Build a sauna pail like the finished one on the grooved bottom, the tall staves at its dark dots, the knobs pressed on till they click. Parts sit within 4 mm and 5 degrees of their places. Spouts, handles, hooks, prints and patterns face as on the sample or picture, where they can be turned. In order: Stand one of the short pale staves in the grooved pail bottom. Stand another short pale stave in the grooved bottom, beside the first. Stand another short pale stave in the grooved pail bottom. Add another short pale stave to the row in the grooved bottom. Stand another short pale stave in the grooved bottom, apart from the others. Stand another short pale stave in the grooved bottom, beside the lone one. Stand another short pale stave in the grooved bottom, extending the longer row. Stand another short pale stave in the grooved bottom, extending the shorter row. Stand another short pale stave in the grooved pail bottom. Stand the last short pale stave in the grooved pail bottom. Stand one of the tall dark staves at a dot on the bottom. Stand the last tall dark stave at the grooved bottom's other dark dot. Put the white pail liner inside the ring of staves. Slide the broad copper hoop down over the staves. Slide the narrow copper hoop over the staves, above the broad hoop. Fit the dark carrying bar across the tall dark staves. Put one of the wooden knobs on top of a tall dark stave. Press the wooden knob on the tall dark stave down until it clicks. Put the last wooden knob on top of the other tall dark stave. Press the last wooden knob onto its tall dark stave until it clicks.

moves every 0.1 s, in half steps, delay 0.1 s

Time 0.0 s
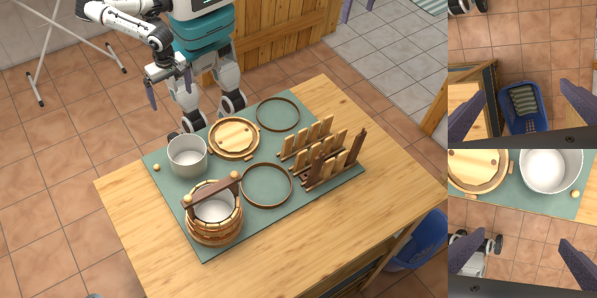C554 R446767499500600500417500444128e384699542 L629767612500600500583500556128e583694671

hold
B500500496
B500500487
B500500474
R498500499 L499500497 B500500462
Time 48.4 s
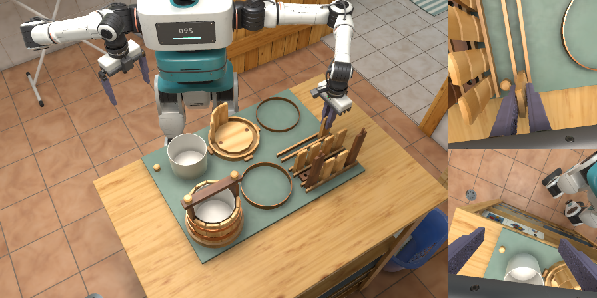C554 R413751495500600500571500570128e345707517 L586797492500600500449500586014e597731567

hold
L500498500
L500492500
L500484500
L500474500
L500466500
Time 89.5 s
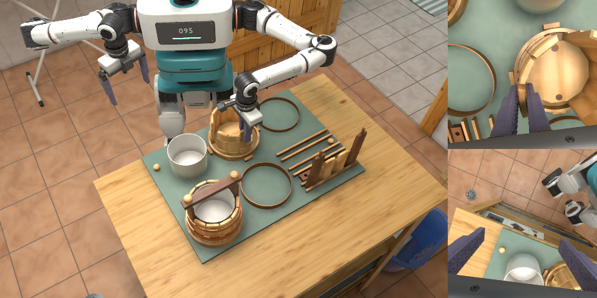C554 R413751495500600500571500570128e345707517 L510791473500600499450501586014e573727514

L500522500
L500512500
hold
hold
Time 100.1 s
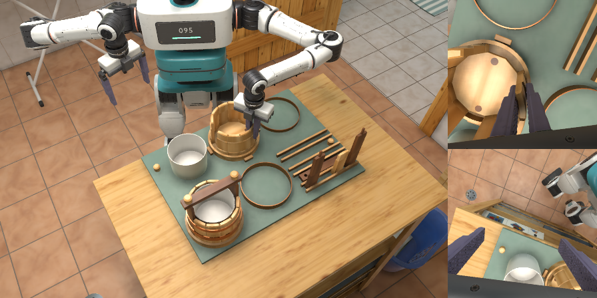C554 R413751495500600500571500570128e345707517 L517795480501600500587499451014e580728521

hold
hold
L500496500
L500486500
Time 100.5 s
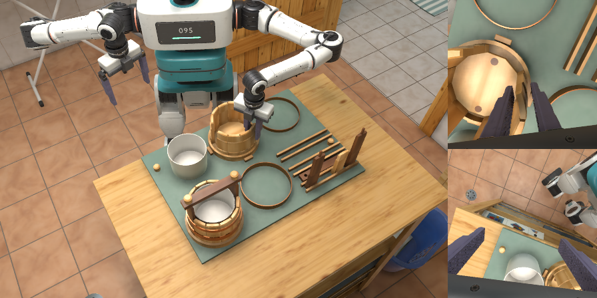C554 R413751495500600500571500570128e345707517 L517795480501600500587499451030e580728521

L500472500
L500446500
L503426499
L507424498500494500500
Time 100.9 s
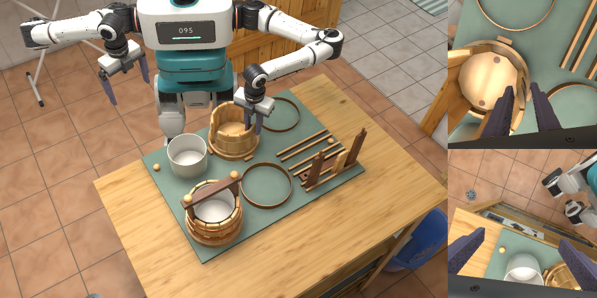C554 R413751495500600500571500570128e345707517 L517786480501600499587499451030e580726521

L514436497502486501503
L529460489502470501500e506478513
L544484484500456500500
L559496479500442500500
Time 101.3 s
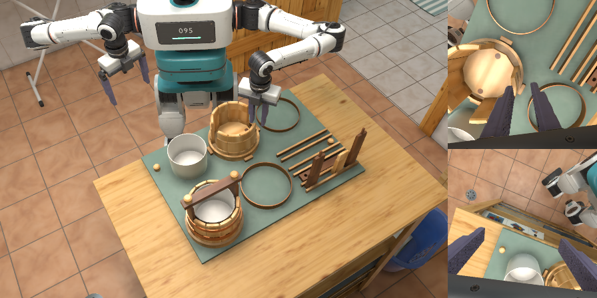C554 R413752495500600500571500570128e345707517 L522775478500600500594500466030e580720522

L571500473500428500500
L582502468500418500500
L589500466501412498500
L591500467501408498500
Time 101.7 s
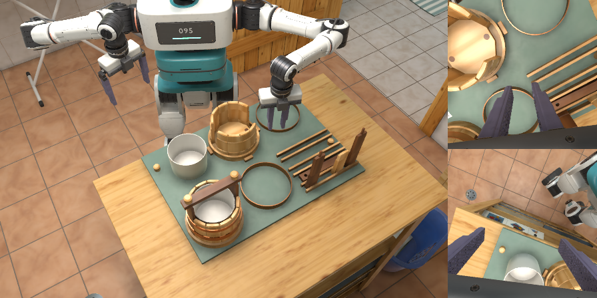C554 R413751495500600500571500570128e345707517 L539774472500600500597500523033e585721528

L591500467498408499500
L591500465498410499500e508498513
L591500465498410499500e504494508
L589500464499408497500
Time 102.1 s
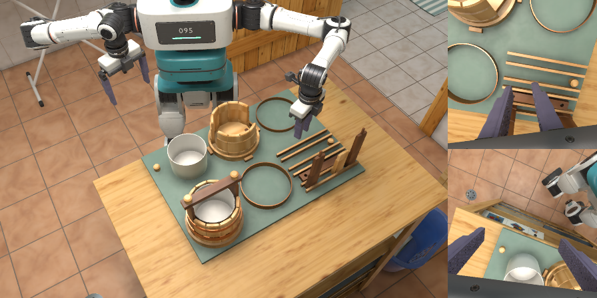C554 R413751495500600500571500570128e345707517 L559774465499600501559500581033e587722532

L589500466501408498500
L586500467498412499500
L584500468498418499500
L571500473499428497500
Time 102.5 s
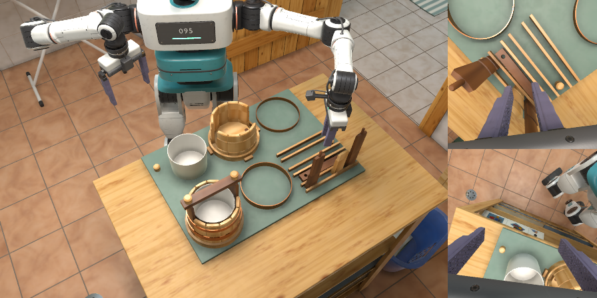C554 R413751495500600500571500570128e345707517 L579774457499600501493499600033e586722531

L557504476499440497500
L543518481499458497500
L530530487499472497500
L515532495499484497500
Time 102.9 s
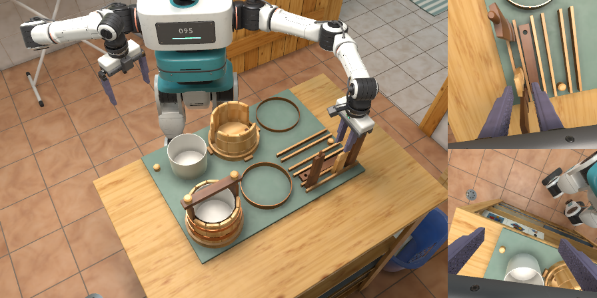C554 R413751495500600500571500570128e345707517 L591777453500600500453499588033e584722526

L505528498
L500516500
L500506500
hold
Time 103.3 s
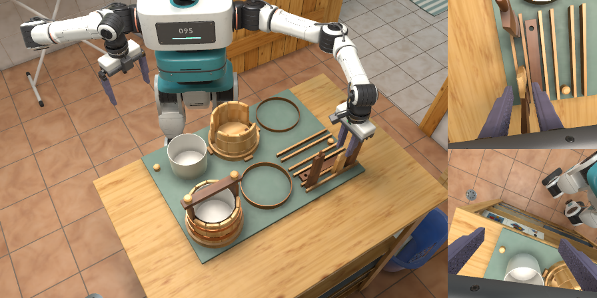C554 R413751495500600500571500570128e345707517 L592782452500600500449500586033e584724526

hold
L500508500
L500518500
L500534500
L501548498
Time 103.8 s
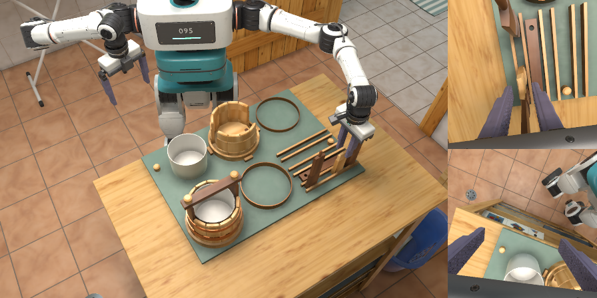C554 R413751495500600500571500570128e345707517 L592784452501600500449500586033e584725527

L500550500
L500544500
L500532500
L500522500
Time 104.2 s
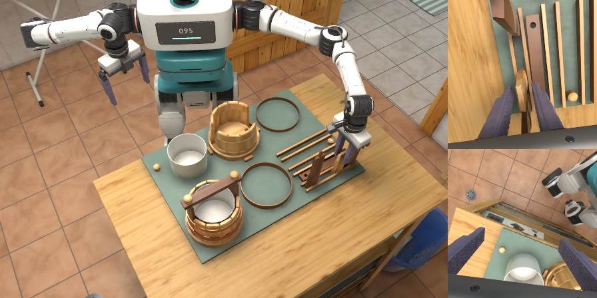C554 R413751495500600500571500570128e345707517 L592794452500600500449500586033e585729527

hold
L500502500
L500500500500500500467
hold
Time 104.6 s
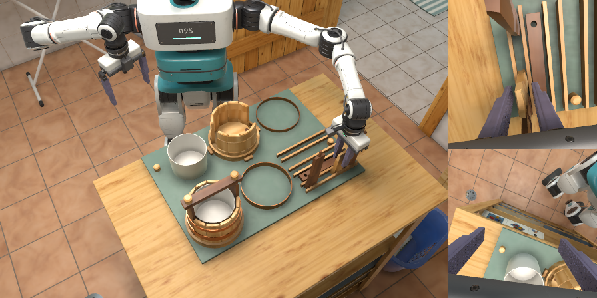C554 R413751495500600500571500570128e345707517 L592797452500600500449500586033e585730527

hold
hold
hold
L500494500
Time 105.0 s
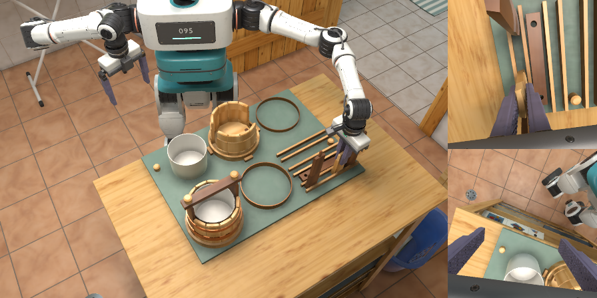C554 R413751495500600500571500570128e345707517 L592797452500600500449500586014e585730527

L500484500e499486497
L500472500
L498464499
L500470500
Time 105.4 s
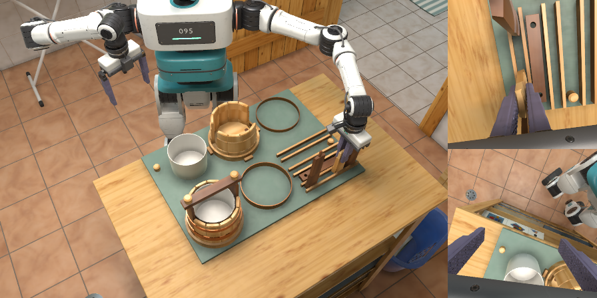C554 R413751495500600500571500570128e345707517 L592793452500600500449500586014e585727527

L500482500
L500490500
hold
L500500500
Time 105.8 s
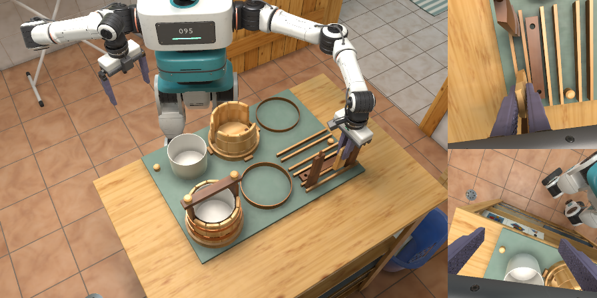C554 R413751495500600500571500570128e345707517 L592789452500600500449500586014e584726527

hold
L500500500
L497490501
L495480502500504500500
L484482509500514500500
L471488517499524502500
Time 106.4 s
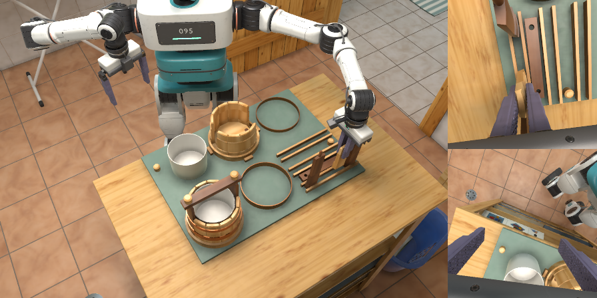C554 R413751495500600500571500570128e345707517 L592787453501600500451500587014e584725527

L454494526501538503500
L440498536502550501500
L426500546500562500500
L413500552502570501500
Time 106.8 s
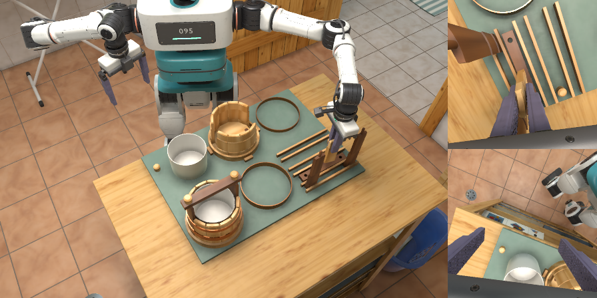C554 R413751495500600500571500570128e345707517 L582785458500600500477500597014e588725533

L405500557502578501500
L400500560502582501500
L397500561501582503500
L398500559503584503500e501496503
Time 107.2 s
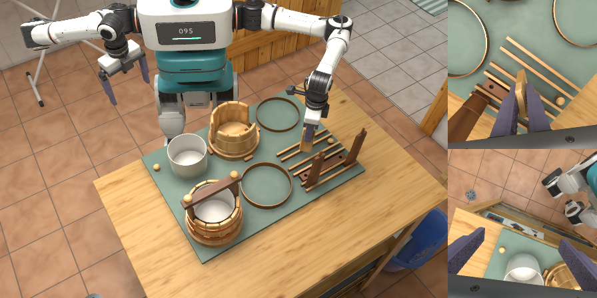C554 R413751495500600500571500570128e345707517 L564785469501600499527501596014e591726539

L398500559504584501500e495490490
L401500558502582501500
L408500556502576501500
L416500551502570501500
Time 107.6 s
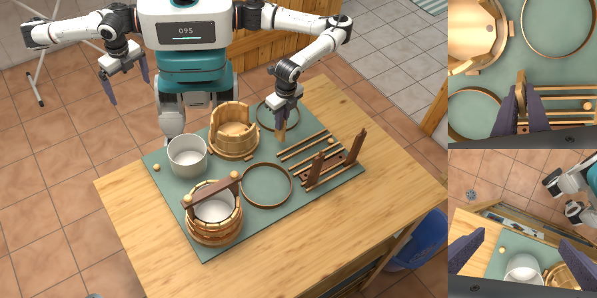C554 R413751495500600500571500570128e345707517 L542785482501600500579500561014e590725538

L430500541502558501500
L444502533501546503500
L460502524501532503500
L474502512500522500500
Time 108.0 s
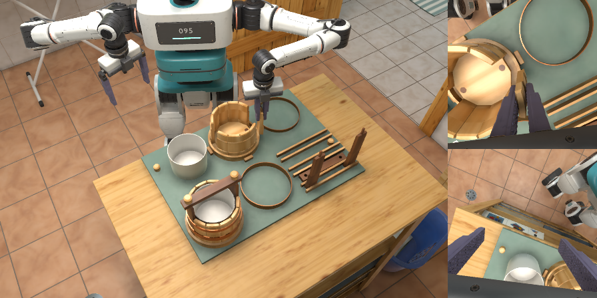C554 R413751495500600500571500570128e345707517 L523785493501600500599499512014e587725532

L487506495500512500500
L496514482
L500520477e494498492
L501524479e494504492
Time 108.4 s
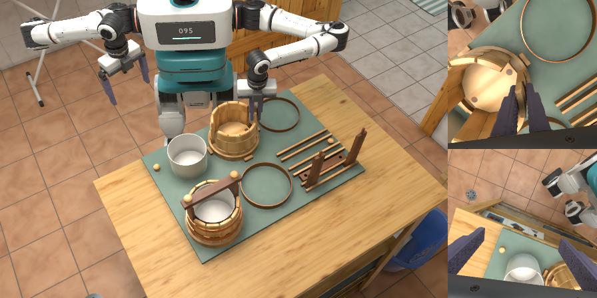C554 R413751495500600500571500570128e345707517 L520787493500600500600500501014e585725529

L500524487e501506498
L499526497e502506501
L500524500e502510501
L500520500
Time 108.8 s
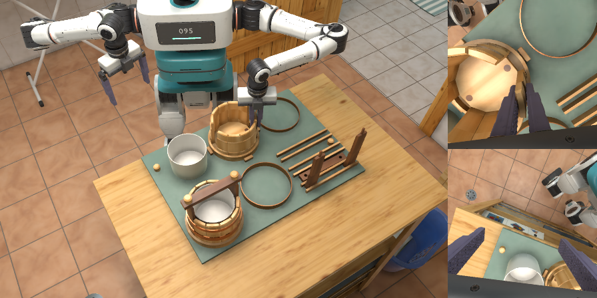C554 R413752495500600500571500570128e345707517 L520793490500600500600500501014e585726528

L500510500
hold
L500502500
hold
L500502500500502500516
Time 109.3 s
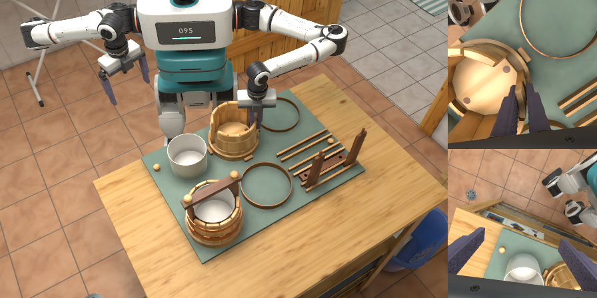C554 R413751495500600500571500570128e345707517 L520795490501600500600500501014e585727527

hold
hold
hold
L500498500
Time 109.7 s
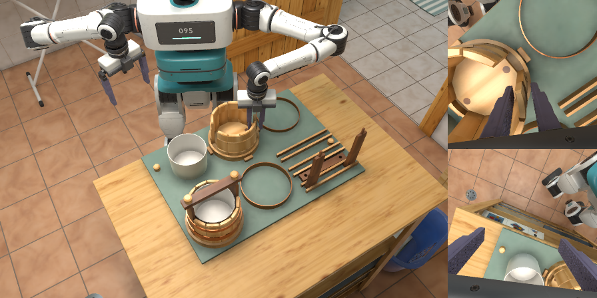C554 R413751495500600500571500570128e345707517 L520795490501600500600499500030e585727527

L500488500
L500474500
L500450500
L500426500
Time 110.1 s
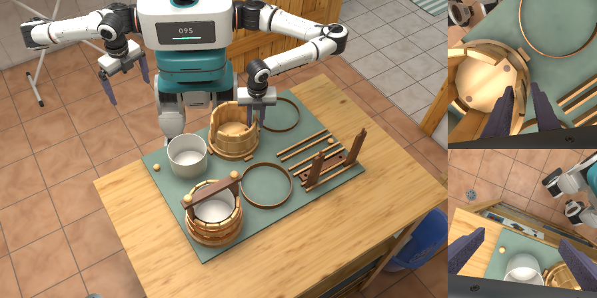C554 R413751495500600500571500570128e345707517 L520793490501600500600499500030e585726528

L500404500
L500392500500498500500e491456497
L504394495502492501500e489454496
L511406487502486501503
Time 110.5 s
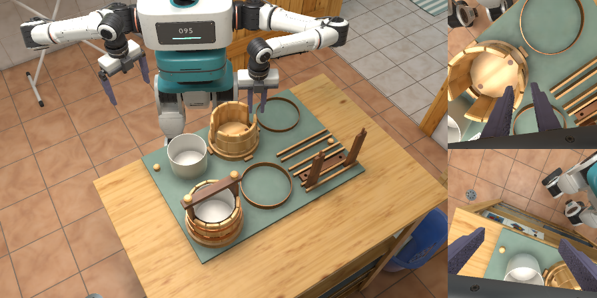C554 R413751495500600500571500570128e345707517 L520769490500600499600500502030e584719527

L521432476500474500500
L532458465500460500500
L545480450500444500500
L554494439501430498500
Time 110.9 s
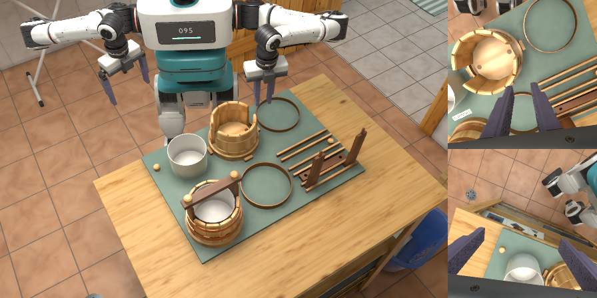C554 R413751495500600500571500570128e345707517 L524756485500600500598500521030e582713527

L563500431501420498500
L568502424500416500500e495494496
L570502423498414499500
L571500421499412497500
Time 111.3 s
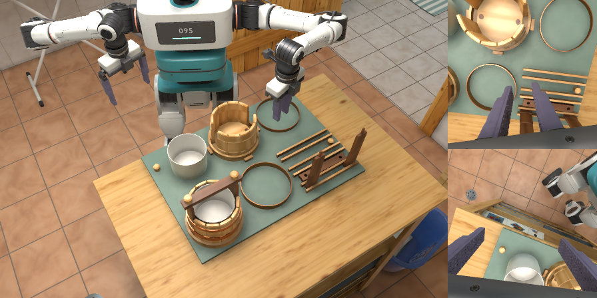C554 R413752495500600500571500570128e345707517 L540755468499600501563500578033e581713526

L569502421499410497500
L569504421498412499500
L565502426496418499500
L560502432497424497500
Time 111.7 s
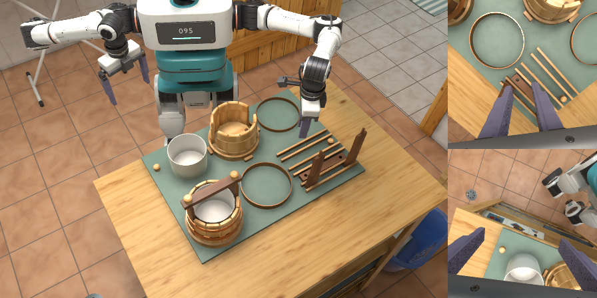C554 R413751495500600500571500570128e345707517 L555756451499600501500499600033e576712520

L550504444499436497500
L540512453499450497500
L529530466499464497500
L517544476496478499500
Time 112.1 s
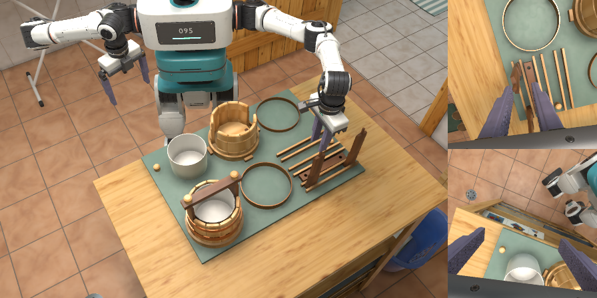C554 R413751495500600500571500570128e345707517 L565757440499600501459499591033e567711512

L508542488498490499500
L503530497
L500516500
hold
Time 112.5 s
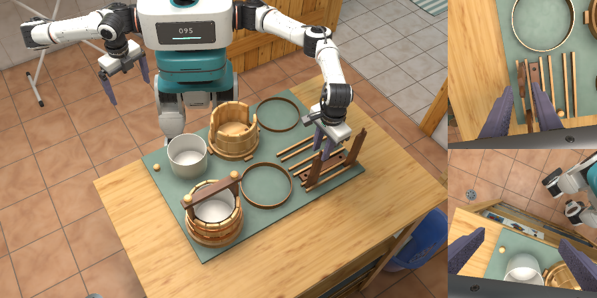C554 R413751495500600500571500570128e345707517 L567765438499600501449499586033e567714510

L500500500
hold
L500502500
L501512498
L501524498
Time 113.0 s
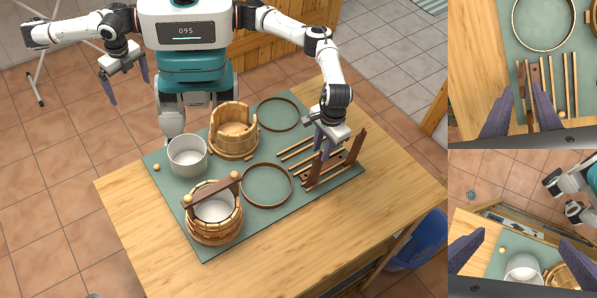C554 R413751495500600500571500570128e345707517 L567766437500600500449500586033e568715511

L500546500
L500564500
L500566500
L500560500e509518503
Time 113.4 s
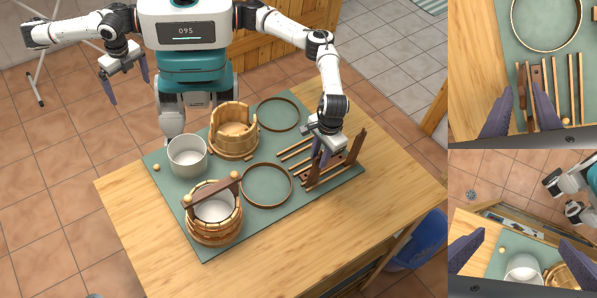C554 R413751495500600500571500570128e345707517 L567775437500600500450499586033e570719511

L500544500
L500528500
L500514500
L500504500
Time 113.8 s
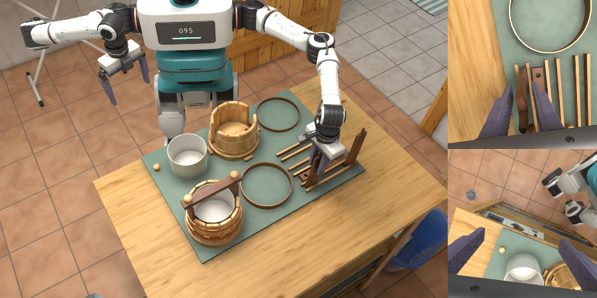C554 R413751495500600500571500570128e345707517 L567786437500600500450499586033e571723512

hold
L500500500498500499467
hold
hold
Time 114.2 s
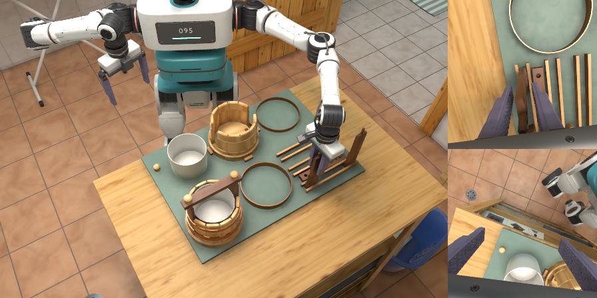C554 R413751495500600500571500570128e345707517 L568786437500600500450500586033e572723512

hold
hold
hold
L500498500
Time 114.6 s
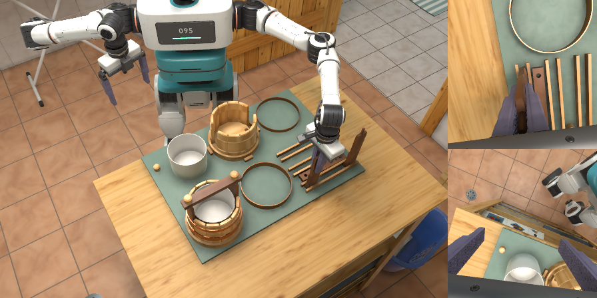C554 R413751495500600500571500570128e345707517 L568786437500600500450500586011e572723513

L500492500
L500484500
L498474499
L500466500
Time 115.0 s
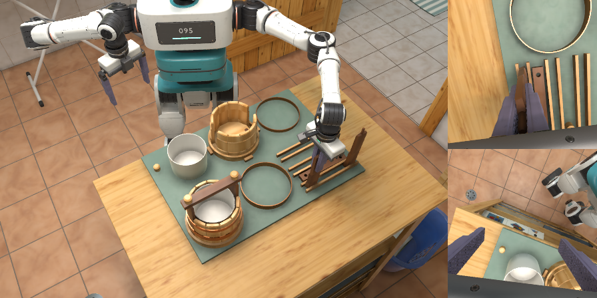C554 R413751495500600500571500570128e345707517 L568785437500600499450500586011e572722513

L500470500
L500480500
L500490500
hold
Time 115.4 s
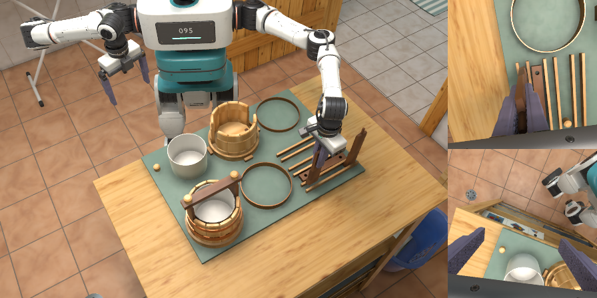C554 R413751495500600500571500570128e345707517 L567778437500600500450500586011e571720512

hold
hold
L500488500
L499470502
L495440502500498500500
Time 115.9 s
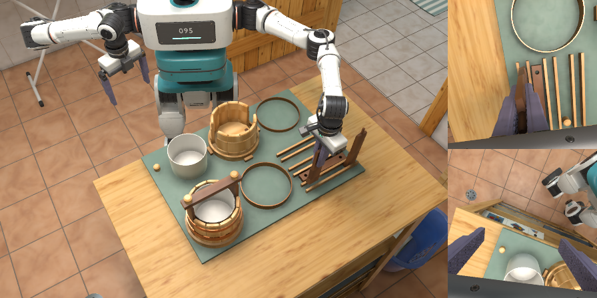C554 R413751495500600500571500570128e345707517 L568776437500600500450500586011e570719512

L488416504502494501500
L472404513503484499500
L451406523501474498500
L426426535500462500500
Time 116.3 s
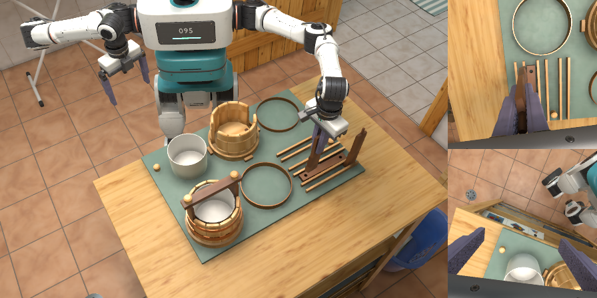C554 R413751495500600500571500570128e345707517 L564760439500600500444500583011e567712511

L407452545500452500500e510474520
L396478552500446500500e511470523
L389494554501442503500e505474517
L387502555501440503500
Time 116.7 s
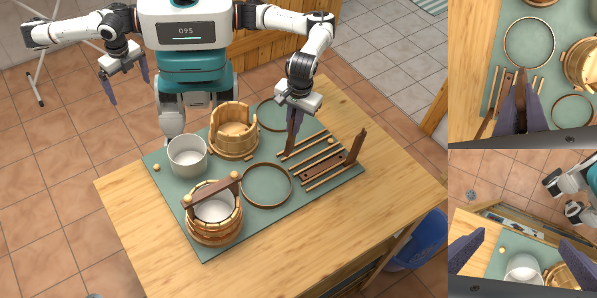C554 R413751495500600500571500570128e345707517 L542748449501600499416501555011e569705515

L385502554501442503500
L386502552501442503500
L386502552501440503500
L385502554502440501500
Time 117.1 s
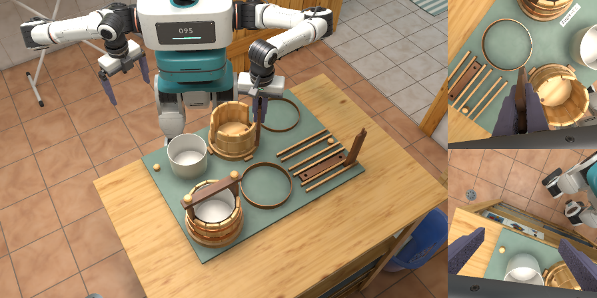C554 R413751495500600500571500570128e345707517 L517749461501600499401501512011e566701515

L385500554502442501500
L391500550501444503500e450466486
L400500547501448503500
L420502539499458502500
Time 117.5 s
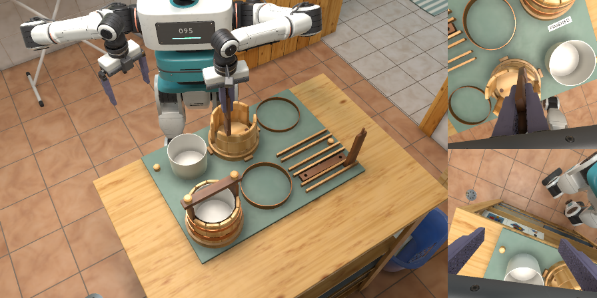C554 R413751495500600500571500570128e345707517 L492749473501600500405501469011e556694512

L439508529499468502500
L464528517501480503500
L485554507502490501500
L496582501
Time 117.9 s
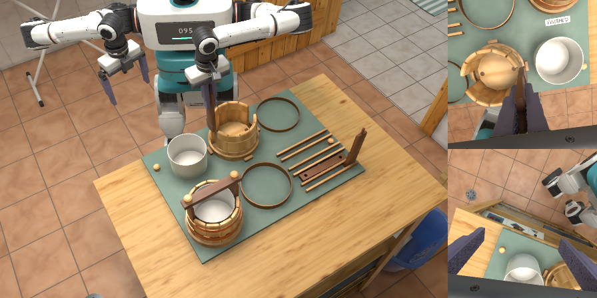C554 R413751495500600500571500570128e345707517 L481753478500600500413500450011e549691509

L498598499
L502590501
L506572502
L513548507
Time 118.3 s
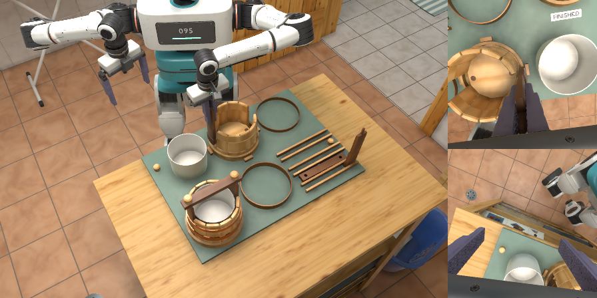C554 R413751495500600500571500570128e345707517 L481773478500600501414501449011e550699506

L517532511
L514526509
L505526504
L500524500
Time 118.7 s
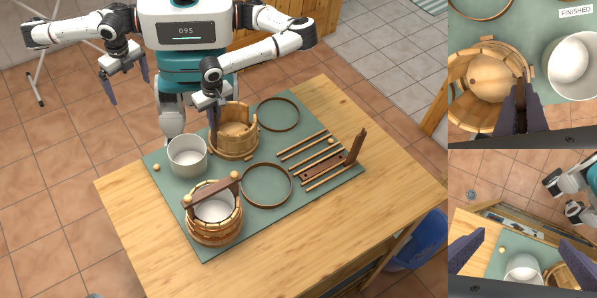C554 R413751495500600500571500570128e345707517 L483781480500600501414500449011e553703505

L500520500
L500512500
hold
hold
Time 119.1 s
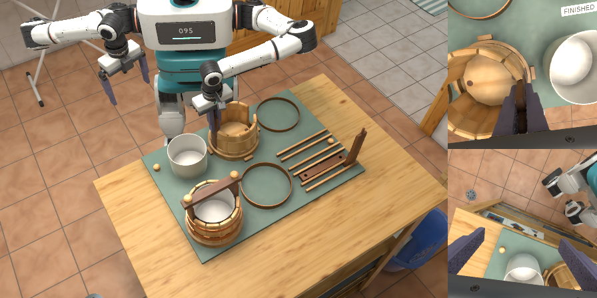C554 R413751495500600500571500570128e345707517 L483784480500600501414501449011e553705505

L500500500500500500519
hold
hold
hold
hold
